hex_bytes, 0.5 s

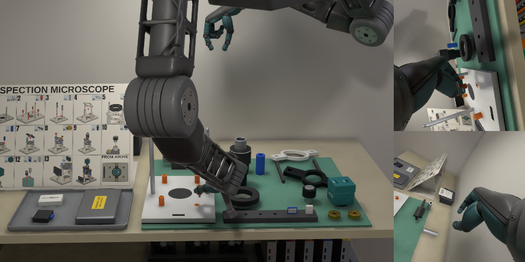R 61 351 1678, 0 100 -1, -97 0 25, 13, tips 15 27 124, 15 67 125, 6 43 74, -10 40 66. L 9 628 1282, -64 54 54, -65 0 -76, 2, tips 16 -34 125, 16 -58 126, 6 -45 65, -10 -42 58. Base. Camera 701, 0 35 94, 100 1 0

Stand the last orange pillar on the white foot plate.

800800800800800800DCB80080080080080080080080080080080080087983B86080A7B6821FFF800800800800800800800800800800800800800800800
